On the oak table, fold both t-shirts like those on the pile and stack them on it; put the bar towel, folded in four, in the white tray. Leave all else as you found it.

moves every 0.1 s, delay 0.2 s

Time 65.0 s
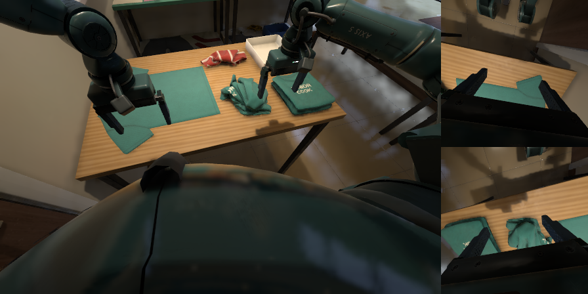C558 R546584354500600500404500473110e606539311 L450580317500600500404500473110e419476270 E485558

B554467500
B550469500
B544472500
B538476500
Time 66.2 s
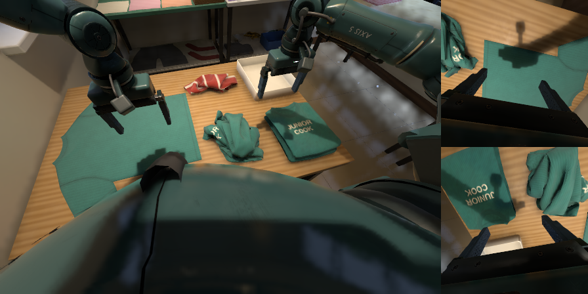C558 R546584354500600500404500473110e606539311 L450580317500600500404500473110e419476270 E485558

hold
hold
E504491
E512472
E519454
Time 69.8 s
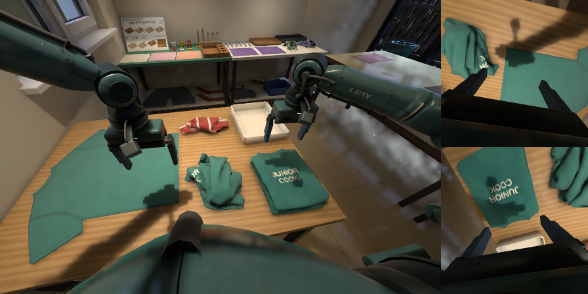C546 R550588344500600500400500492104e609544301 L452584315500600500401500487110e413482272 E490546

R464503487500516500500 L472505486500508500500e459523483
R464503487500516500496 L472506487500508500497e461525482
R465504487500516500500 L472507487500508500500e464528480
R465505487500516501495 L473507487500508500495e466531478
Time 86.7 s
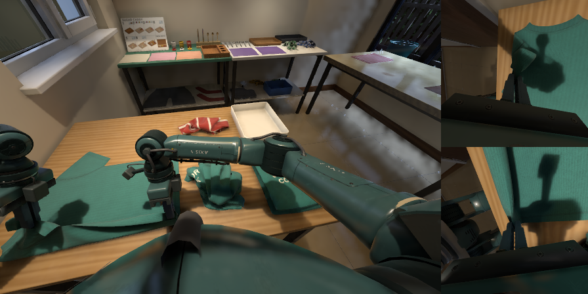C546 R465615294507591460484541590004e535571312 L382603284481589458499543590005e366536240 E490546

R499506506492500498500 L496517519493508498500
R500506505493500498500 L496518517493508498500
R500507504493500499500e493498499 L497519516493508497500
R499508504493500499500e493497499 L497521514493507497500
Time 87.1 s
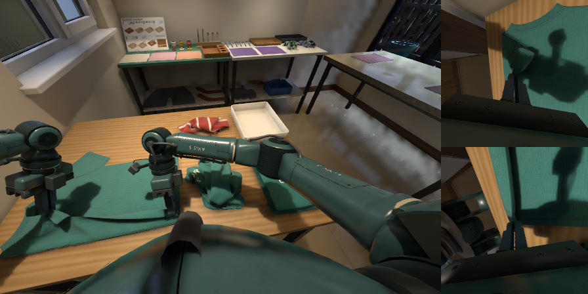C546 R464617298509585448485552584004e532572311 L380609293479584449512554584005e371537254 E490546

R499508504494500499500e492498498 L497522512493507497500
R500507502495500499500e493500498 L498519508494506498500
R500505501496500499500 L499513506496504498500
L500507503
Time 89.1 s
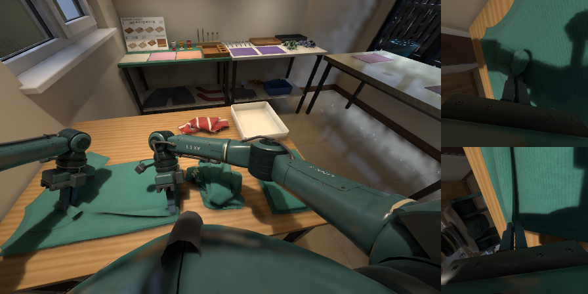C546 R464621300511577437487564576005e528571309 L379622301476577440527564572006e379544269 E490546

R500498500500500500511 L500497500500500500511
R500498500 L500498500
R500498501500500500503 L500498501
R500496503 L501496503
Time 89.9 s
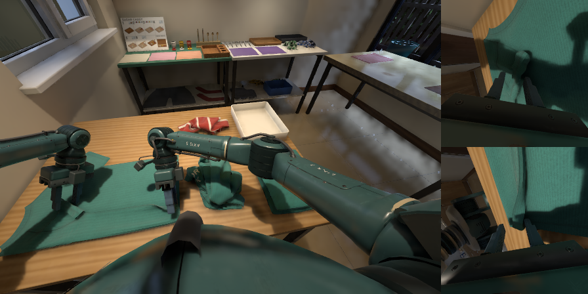C546 R464618301511577437487564576043e527569310 L379619302476576440527564571042e379543270 E490546

R498485512 L505486511500500500503
R498485511 L504486511
R498486511500500500503 L504485510
R498485511e494484503 L504485510
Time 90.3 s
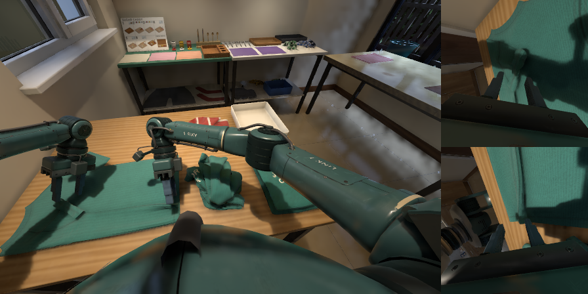C546 R463613306511577437486564576043e525563312 L381613307476576440527564571045e381541272 E490546

R498485510e494483503 L504485510
R499488508e495487502 L503488508
R499492506e497492500 L502491505
R499496503e497493501
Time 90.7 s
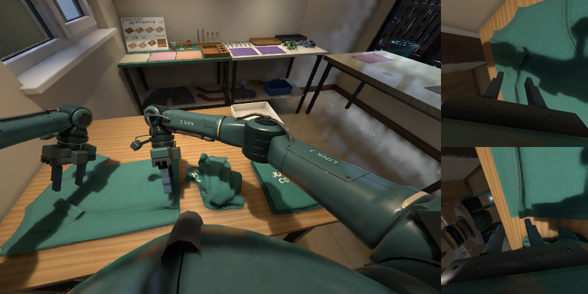C546 R462606311511577437486564576043e523557313 L383607312476577440527564572045e383539275 E490546

R500499501e499498501
L500500500
hold
hold
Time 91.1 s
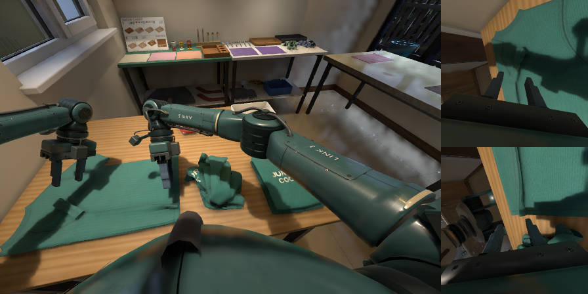C546 R462603312511577437486564576046e522554313 L383604313476577440527564572045e384538276 E490546

hold
R499501502503501501500 L499501494503500499497e492495491
R499502504506501503496 L496502488507500498490e483493479
R498503507510501505500 L494504482511500496500
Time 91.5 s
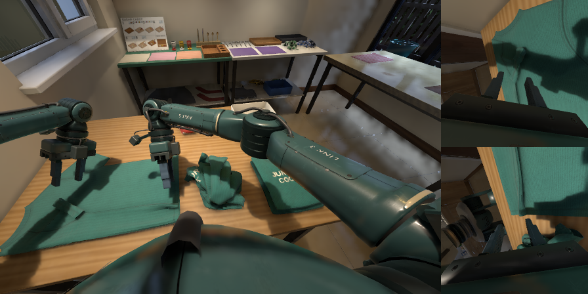C546 R462604313511577437486564576046e522554313 L383604313477577441527564572045e384538276 E490546

R497505511514501506494 L493507478514500494492
R496507516515501506500 L493508478515500494500
R495508519515501507500 L493509480514500494492
R495509521515502507500 L494511483514500494500
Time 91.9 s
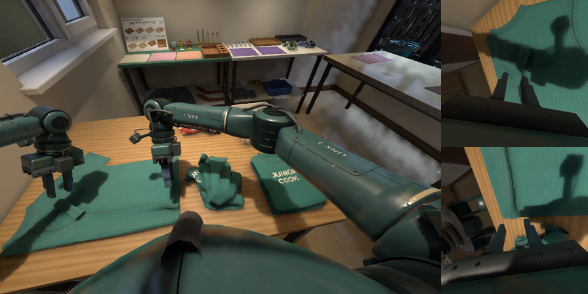C546 R461606316504587451484549586039e527554316 L381607304482588455531548582028e374537262 E490546

R495509524515502507495 L495512485515500494494
R494509525514501507500 L496513487515500494500
R494510526514501507497 L496514488514500494500
R493512530514502507500 L496518491513500494500
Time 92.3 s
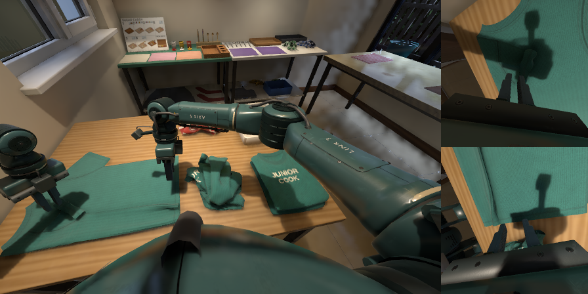C546 R458610326493596472482526595034e532552318 L378612297490597476535526590014e367537243 E490546

R492514533513502507500 L497521493512500495500
R493513529510501506500 L498519495509500496500
R494509522507500504500 L499515497507500497500
R497505513504500502500 L500508498
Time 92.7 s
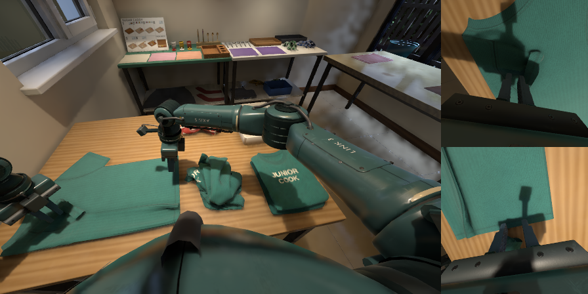C546 R455616339483598491482505598031e534553318 L377620293498600495536505593014e365539228 E490546

L500503499
hold
L500500500500500500497
L500500500500500500496
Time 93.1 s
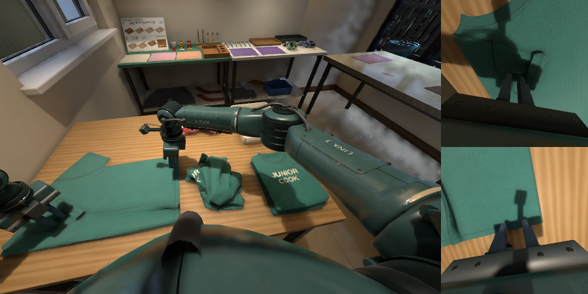C546 R454617344480598496482500598031e533554318 L377623293500600500536500593014e365540224 E490546

L500501500
L500503500
L500506500
L500507500
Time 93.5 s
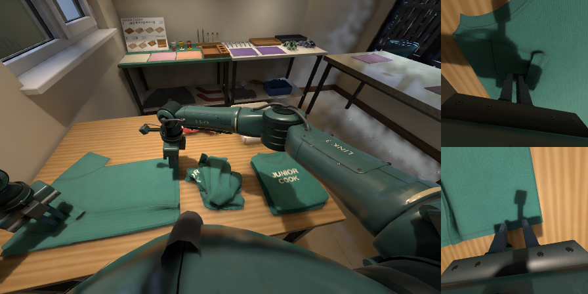C546 R454617344480598496482500598031e533554318 L377624293500600500536500593010e365540224 E490546

L500506500
L500505500500500500503
hold
hold
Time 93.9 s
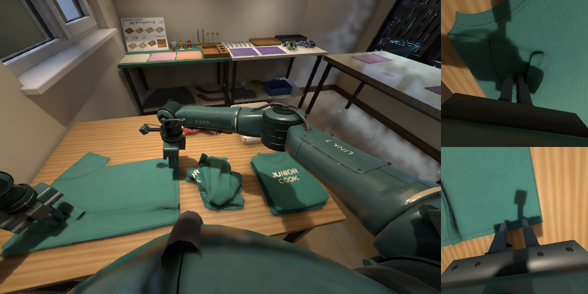C546 R454617344480598496482500598031e533554318 L377626293500600500536500593010e365540225 E490546

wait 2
L501500503
L503499507
L505499512
L506500516
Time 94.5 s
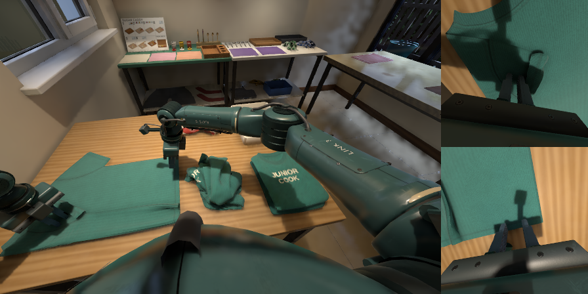C546 R454617344480598496482500598031e533554318 L377626293500600500536500593012e365540226 E490546

L506500517500500500497
L506500517
L506500516500500500494
L506500516500500500503e502498518
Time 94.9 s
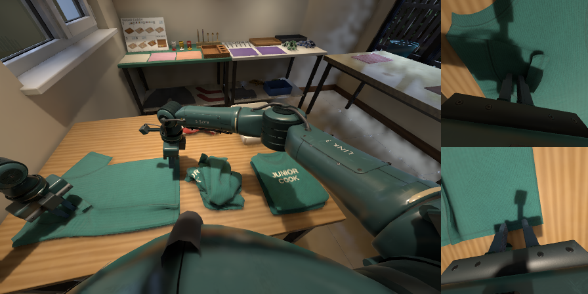C546 R454617344480598496482500598031e533554318 L380626300500600500536500593009e365541232 E490546

L506500517
L507500518
L507501517
L507500517
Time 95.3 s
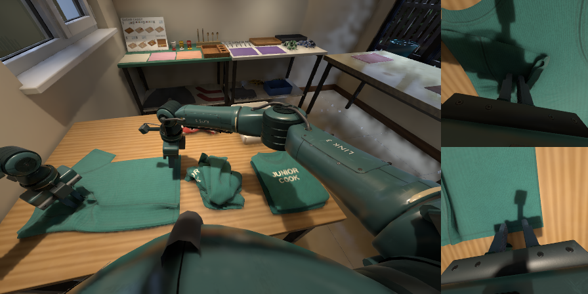C546 R454617344480598496482500598031e534553318 L382625308500600499536501593012e367540240 E490546

L506500516
L505500515501500500507
L503497514
L501494514500500500509
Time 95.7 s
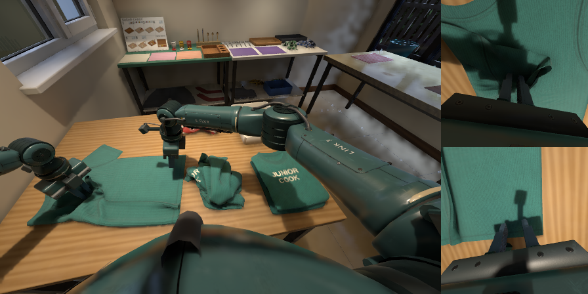C546 R454617344480598496482500598031e534553318 L385626315500600499536501593013e368540248 E490546

L500489513
L500486511500500500504
L500487509
L499490506
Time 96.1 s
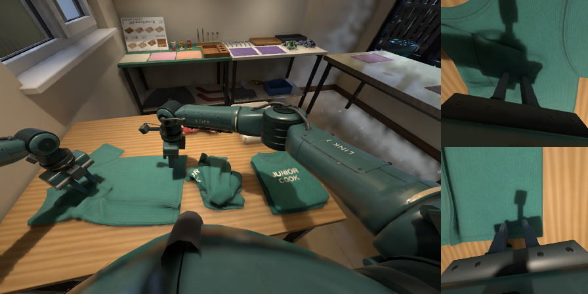C546 R454617344480598496482500598031e534553318 L386622321500600500536500593030e370540252 E490546

L499495503
hold
hold
L499499494500504500503
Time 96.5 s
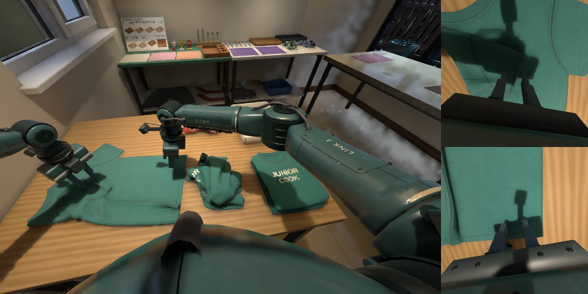C546 R454617344480598496482500598031e534553318 L385619323500600500536500593030e370539254 E490546

L496499487500508500507
L493499480500511500500
L492499475500515500505
L492498473500516500500
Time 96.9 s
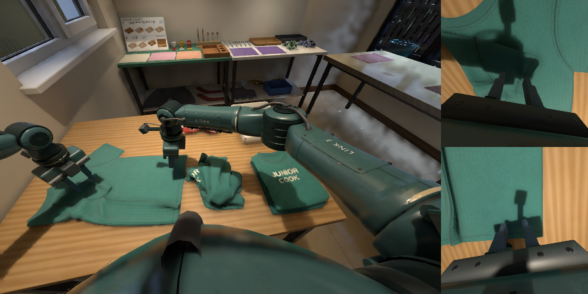C546 R454617344480598496482500598031e534553318 L384618319500600500543500590037e369539251 E490546

L492498473500516500505
L492498473500517500500
L492498473500516500503
L493499478500513500500
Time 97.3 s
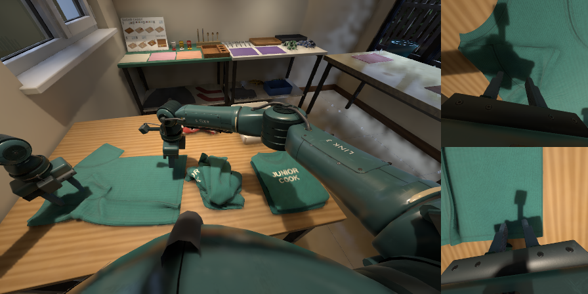C546 R454617344480598496482500598031e534553318 L381617307500600500564500577047e366539239 E490546

L495499485500509500500
L498500493499505500500
L500500498
hold
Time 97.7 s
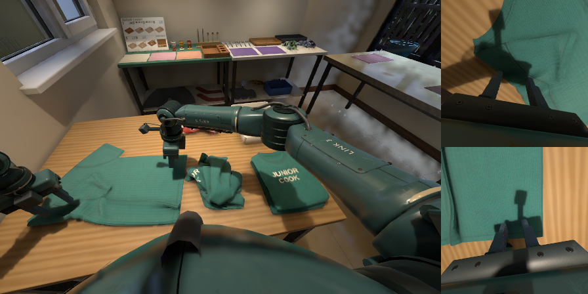C546 R454617344480598496482500598031e534553318 L378617299500600500576500564050e365539229 E490546

L500500500
L499500500500499500496
L496501500
L492503499500500500490
L489505499
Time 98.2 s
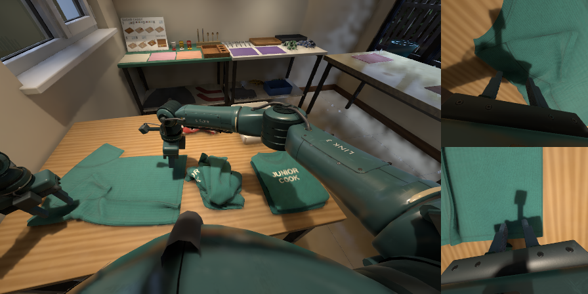C546 R454617344480598496482500598031e534553318 L378617299500600500577500564048e365539229 E490546

L487507499500500500493
L489508499
L490510500
L493511500
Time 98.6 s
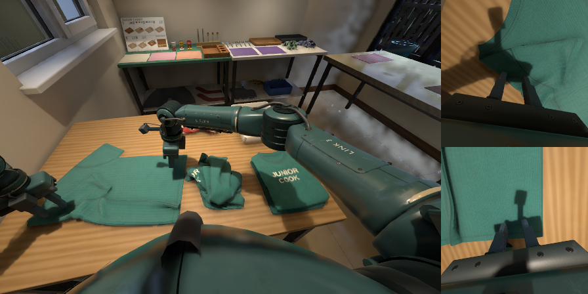C546 R454617344480598496482500598031e534553318 L374619298500600500577500564031e365539228 E490546

L496512500
L498511500
L498509501e499497504
L499505500
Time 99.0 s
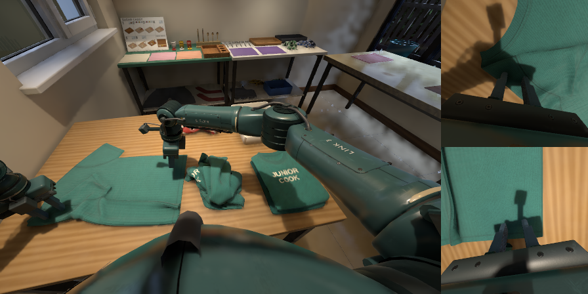C546 R454617344480598496482500598031e534553318 L371624298500600499577500564031e365540229 E490546

hold
hold
L499501497
L498501494
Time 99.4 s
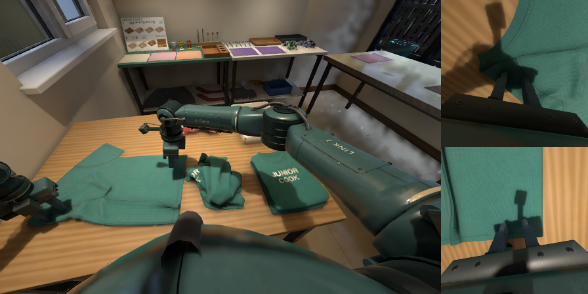C546 R454617344480598496482500598031e533553318 L370626298500600500577500564031e365539231 E490546

L497501490
L496501487
L495501485500500500500
L495501485
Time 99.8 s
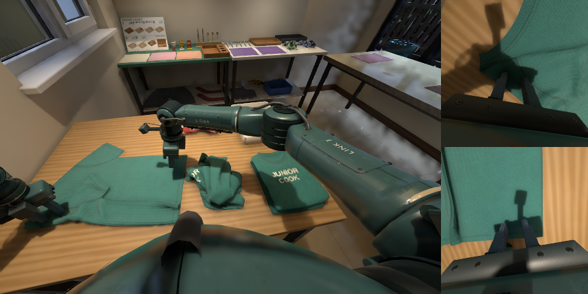C546 R454617344480598496482500598031e534553318 L369626295500600500577500564031e365539228 E490546

L495501485
L495501485
L495501485
L495501485
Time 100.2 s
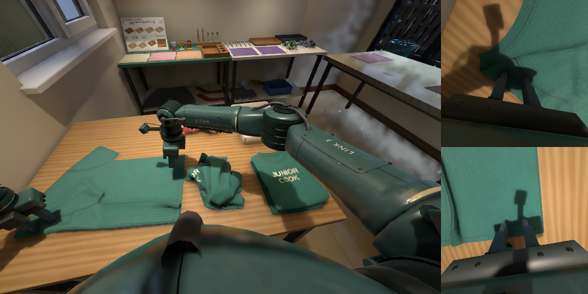C546 R454617344480598496482500598031e533553318 L367626289500600500577500564031e365539222 E490546

L495501485
L495501486
L496501488
L497501491
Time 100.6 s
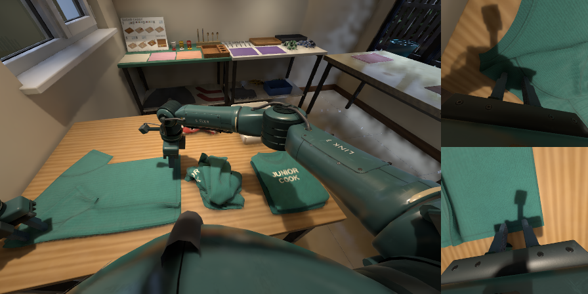C546 R454617344480598496482500598031e534553318 L365626283500600500577500564031e366539216 E490546

L498501495
hold
hold
L500490502
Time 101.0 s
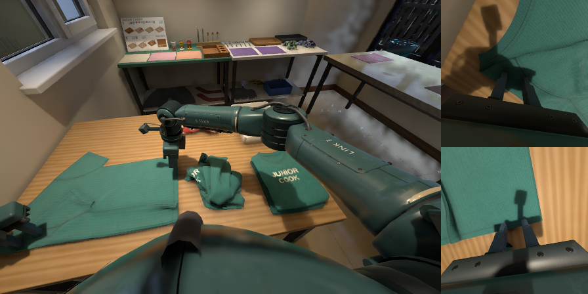C546 R454617344480598496482500598031e534553318 L364626281500600500577500564031e366539213 E490546

R499500500 L501479505
L504475514500498500500
R499500500500500499500 L505477523500495500500
R499501500501500497500 L506484533500492500500
